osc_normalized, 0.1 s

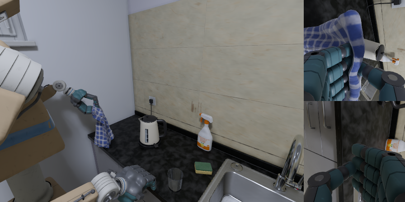R 331 -313 919, 76 0 -65, 64 -9 76, 0, tips 0 -8 177, 43 5 182, 14 5 182, -14 5 182, -43 5 182. L 496 257 1123, 59 -41 -70, 57 -41 72, 0, tips 0 14 176, 43 -8 182, 14 -8 182, -14 -8 182, -43 -8 182. Camera -59 -652 1515, 76 55 -34, 58 -81 -3

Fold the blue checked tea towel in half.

[0.000, 0.000, 0.000, 0.000, 0.000, 0.000, 1.00, 0.000, -0.029, 0.017, 0.000, 0.017, 0.005, 0.000, 0.017, 0.005, 0.000, 0.017, 0.005, 0.000, 0.017, 0.005, -0.028, 0.048, 0.001, -0.012, -0.040, 0.009, 1.00, 0.000, 0.000, 0.000, 0.000, 0.000, 0.000, 0.000, 0.000, 0.000, 0.000, 0.000, 0.000, 0.000, 0.000, 0.000]
